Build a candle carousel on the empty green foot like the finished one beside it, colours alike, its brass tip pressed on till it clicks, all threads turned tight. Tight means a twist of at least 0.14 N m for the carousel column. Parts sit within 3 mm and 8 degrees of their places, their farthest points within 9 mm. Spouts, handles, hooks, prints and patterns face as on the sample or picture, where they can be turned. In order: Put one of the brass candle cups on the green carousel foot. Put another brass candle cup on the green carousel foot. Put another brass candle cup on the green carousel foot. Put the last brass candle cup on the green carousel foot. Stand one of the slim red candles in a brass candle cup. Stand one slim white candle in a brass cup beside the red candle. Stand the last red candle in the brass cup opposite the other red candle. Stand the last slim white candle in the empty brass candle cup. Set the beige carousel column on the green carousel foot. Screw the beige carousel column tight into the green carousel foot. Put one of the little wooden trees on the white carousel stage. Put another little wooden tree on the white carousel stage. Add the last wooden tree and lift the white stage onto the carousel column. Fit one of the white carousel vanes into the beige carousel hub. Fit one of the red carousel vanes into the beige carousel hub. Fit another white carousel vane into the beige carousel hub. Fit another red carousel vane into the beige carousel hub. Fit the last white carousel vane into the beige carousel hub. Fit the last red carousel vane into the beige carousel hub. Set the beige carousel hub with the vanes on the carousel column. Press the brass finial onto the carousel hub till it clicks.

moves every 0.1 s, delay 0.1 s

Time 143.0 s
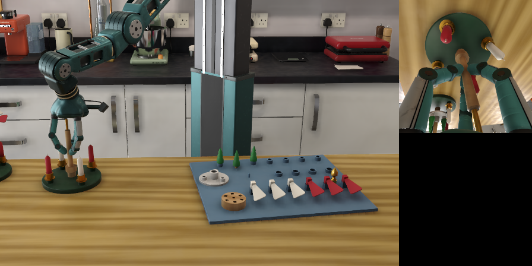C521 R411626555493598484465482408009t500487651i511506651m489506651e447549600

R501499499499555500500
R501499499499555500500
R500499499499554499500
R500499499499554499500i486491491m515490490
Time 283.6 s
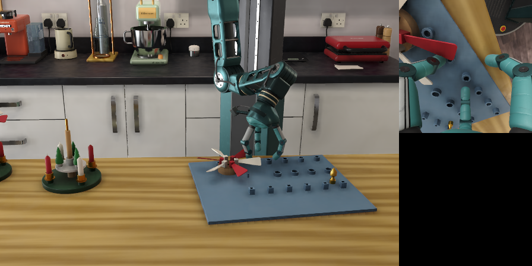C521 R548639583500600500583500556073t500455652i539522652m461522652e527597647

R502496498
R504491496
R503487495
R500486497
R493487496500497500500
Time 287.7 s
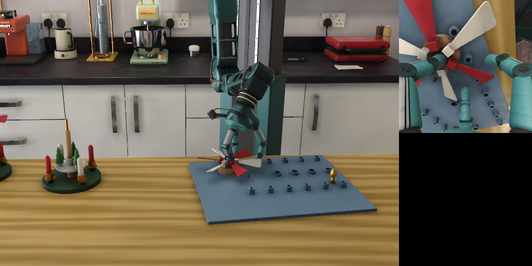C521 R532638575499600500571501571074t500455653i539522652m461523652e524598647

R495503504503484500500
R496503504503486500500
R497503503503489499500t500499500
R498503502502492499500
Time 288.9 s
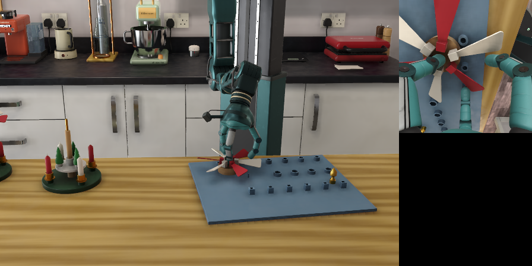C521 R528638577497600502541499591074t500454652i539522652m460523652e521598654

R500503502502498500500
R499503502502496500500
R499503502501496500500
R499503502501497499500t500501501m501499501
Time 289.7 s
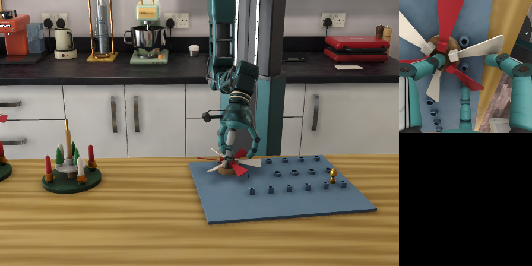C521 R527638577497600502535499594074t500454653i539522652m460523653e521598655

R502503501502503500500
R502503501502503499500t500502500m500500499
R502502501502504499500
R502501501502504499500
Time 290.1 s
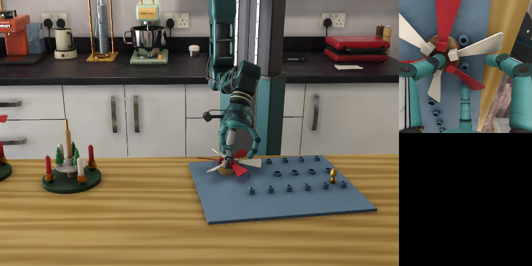C521 R528638577497600502539500592073t500454653i539522652m462522653e521598654

R502499500501504500500
R502497500501504500500t500502499
R502494499501505499500
R501492499500505499500t500499499
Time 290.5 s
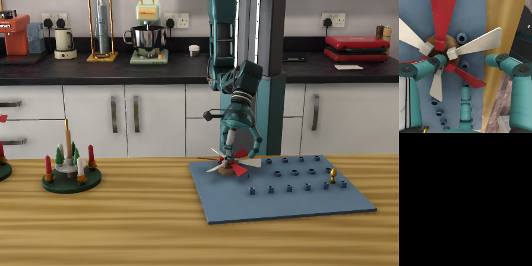C521 R529638577497600503544499590072t500456653i539522652m461522652e521598653

R501491499500505500500t500498500
R501491499500505500500
R501491498500507500500
R501492497500509500500
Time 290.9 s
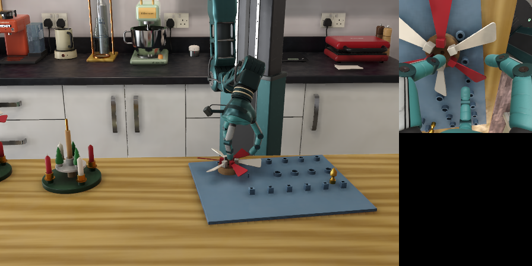C521 R529634577498600503551498586073t500455652i539522652m461522652e522598650

R501494496499510500500
R500496496499510500500
R498497495500511500500
R497497494500511500500
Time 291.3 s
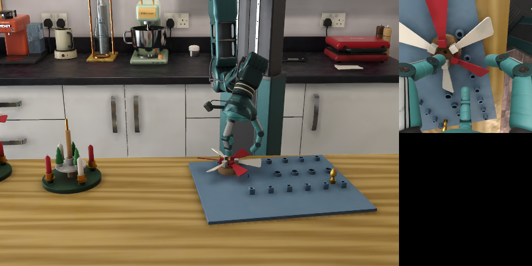C521 R530631576499600502563499578073t500455652i539522652m461522652e523598647

R496498494500511500500
R496499494499511500500
R495500493499511500500
R494500493500511500500
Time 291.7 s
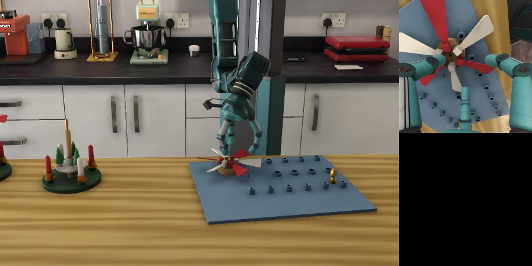C521 R528630573499600502575499566073t500455652i539522652m461522652e524597643

R493501492500511500500
R493501492499511500500
R493501492499511500500
R493501493499510500500
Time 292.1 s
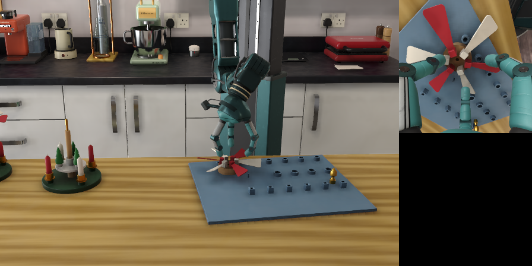C521 R525631570500600501585500553073t500455652i539522652m461522652e525596638

R494501495500507500500
R496500496500505500500
R498500498
hold
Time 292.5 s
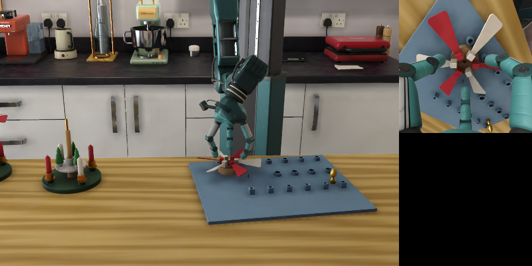C521 R523631567500600500590500543073t500455652i539522652m461522652e525595635

hold
hold
R500507500500501500500
R500514500500502500500
R500521500
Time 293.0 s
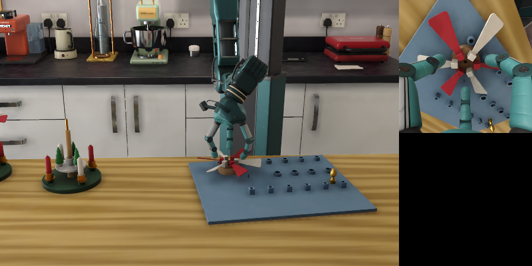C521 R523632567500600500591500542073t500455652i539522652m461522652e525595635

R500523501
R500520501
R500514500
R500507500
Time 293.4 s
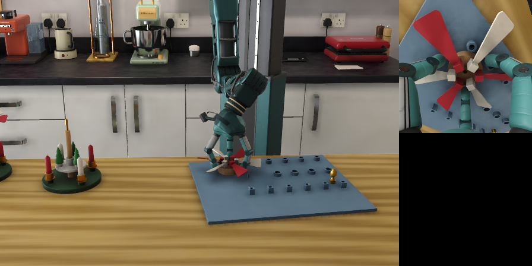C521 R523641567500600500591500540073t500455652i539522652m461522652e525596637

R500502500
hold
hold
R500500500t500505500i495497500m504498500
R500501500t500510500i492495500
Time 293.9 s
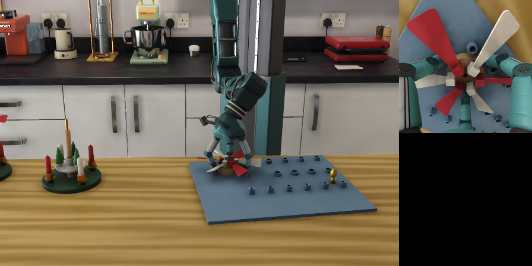C521 R523643567500600500591500541073t500455652i539522652m461522652e525596638

Rt500506500i496498500m504498500
Rt500505500i496498500m504498500
Rt500499500i497498500m504498500
Rm504498500
Rt500502500i498499500m502499500
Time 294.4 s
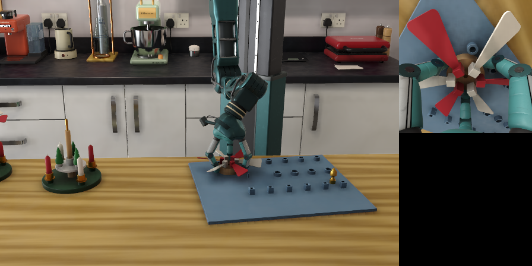C521 R523643567500600500591500541060t500462652i533519652m466519652e525596638

R500499500t500507498i493496498m507496498
R500498500t500512497i488493496m512493496
R500496500t500512497i486492495m514492496
R500493500
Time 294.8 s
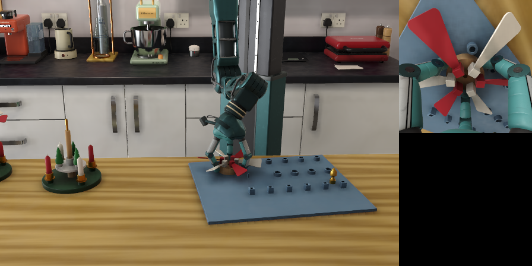C521 R523643567500600500591500541057t500463652i531518652m468519652e525596638

R500491500
R500489500
R500489500
R500490500
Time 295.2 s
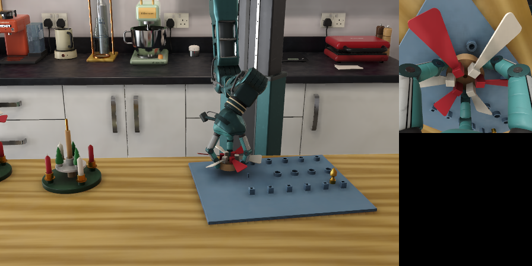C521 R523639567500600500591500541056t500464652i531518652m468518652e525596637

R500492499
hold
hold
hold
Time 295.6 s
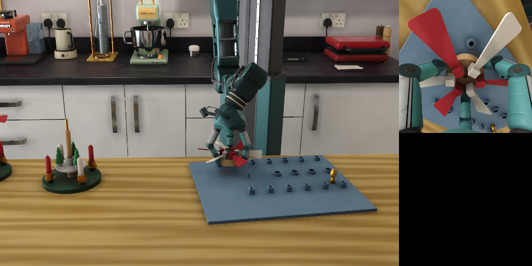C521 R523636567500600500591500541056t500464652i531518652m468518652e525596636

R497492500
R491484499
R481477498
R470473497
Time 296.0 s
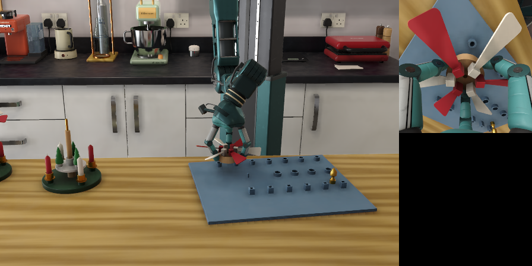C521 R521633567500600500591500541056t500464652i531518652m468518652e525595635

R461471496500499500500
R456471495
R454473495i487494496m514494496
R453474495i487494496m514494496
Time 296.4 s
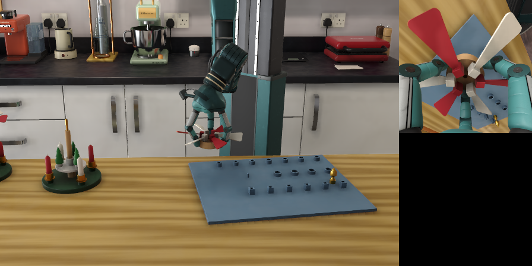C521 R506621565501600500591500541056t500464652i531518652m468518652e521594631

R452475495500499501500i486494496m514494496
R452475494i486494496m514494496
R452475494i486494496m514494496
R452476495500499500500i486494496m514494496
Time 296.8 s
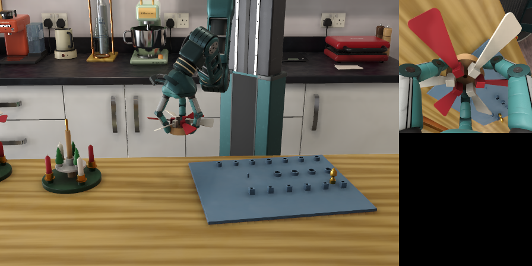C521 R485610563500600500591500542056t500464652i531518652m468518652e513591623

R451477495i486494496m514494496
R451478495i486494496m514494496
R451478495i486494496m514494496
R451478495i486494496m514494496
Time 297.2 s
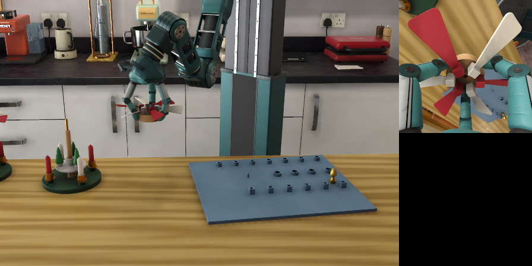C521 R464600561501600500590499543056t500464652i531518652m468518652e501584614

R450479494500499501500i486494496m514494496
R450480494i486494496m514494496
R450480495i486494496m514494496
R450481495499499500500i486495496m514494496
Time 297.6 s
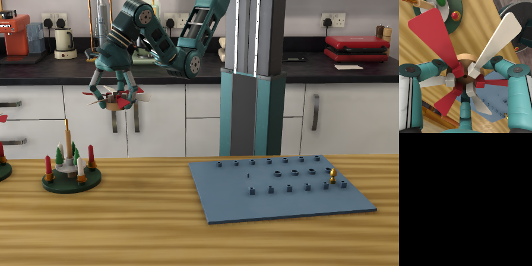C521 R442591559500600501590499544056t500464652i531518652m468518652e487575608

R452483495i486495496m514495496
R455485495i486495496m514495496
R461490495i486495496m514495496
R468495496i486495496m514495496
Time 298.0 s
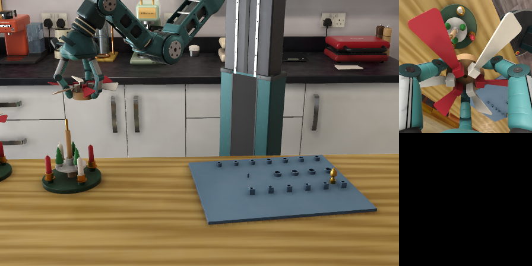C521 R422584557501600500589499545056t500464652i531518652m468518652e474562605

R479500497i486495496m514495496
R488504499i486495496m514495496
R495504499i486495496m514495496
R499501500500499501500i486495496m514495496
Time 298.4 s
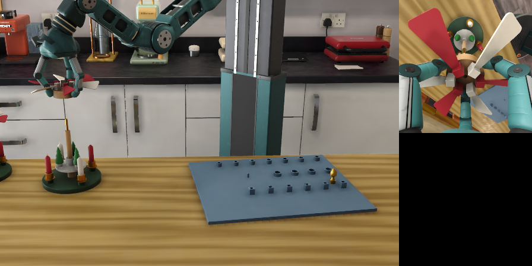C521 R411583555501600500589499545056t500464652i531518652m468518652e468556605

Ri486495496m514495496
R501500500i486495496m514495496
Ri486495496m514495496
Ri486495496m515495496
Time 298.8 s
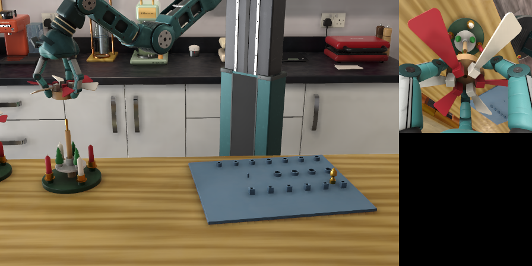C521 R411584555500600500589500546056t500464652i531518652m468518652e468556605

R500504500i486495496m515495496
R500511500i486495496m515495496
R500519500i486495496m515495496
R500527500i486495496m515495496
R501528500i486495496m515495496
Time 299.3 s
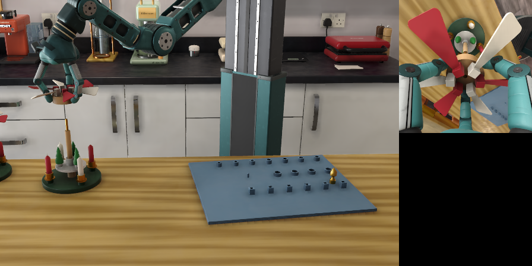C521 R411588555500600500589500546056t500464652i531518652m468518652e469558606

R501523500i486496496m515495496
R500516500i486496496m515495496
R500510500i486496496m515495496
R500508500i485496496m515495496
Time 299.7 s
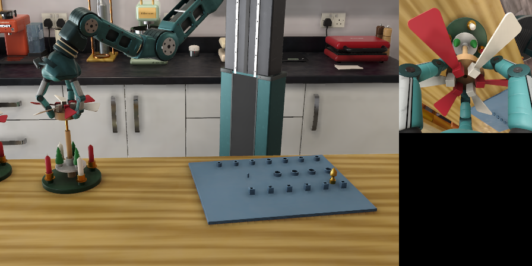C521 R411598555500600500589500546056t500464652i531518652m468518652e471562607

R500507500i485496496m515496496
R500505500i485496496m515496496
Ri485496496m515496496
Ri485496496m515496495
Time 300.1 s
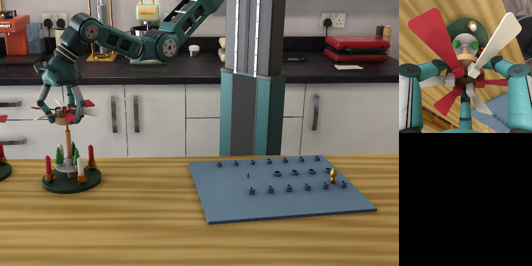C521 R411601555500600500589500546056t500464652i531518652m468518652e471563608

Rt500510497i485496496m515496495
Ri485496496m515496496
Ri485496496m515496496
R500500500i485496496m515496496
R500504500i485496496m515496496
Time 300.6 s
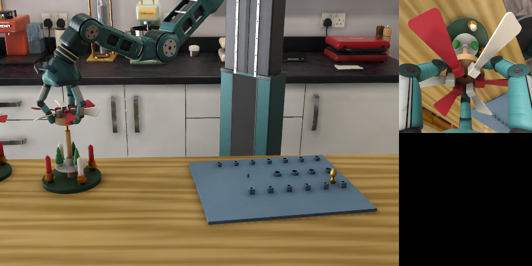C521 R411601555500600500589500546056t500463652i531518652m468518652e471563608

R500508500i485496496m515496496
R500511500i485496496m515496496
R500511500i485496496m515496496
R501510500i485496496m515496496
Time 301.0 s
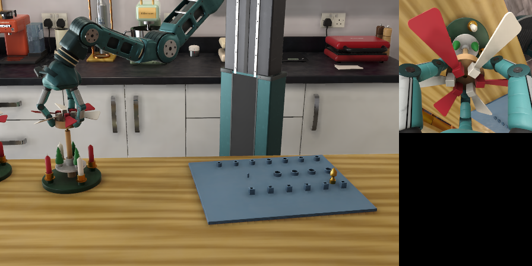C521 R411604555500600500589500546056t500463652i531518652m468518652e472564608

R500508500i485496496m515496496
Ri485496496m515496496
Ri485496496m515496496
Ri485496496m515496496
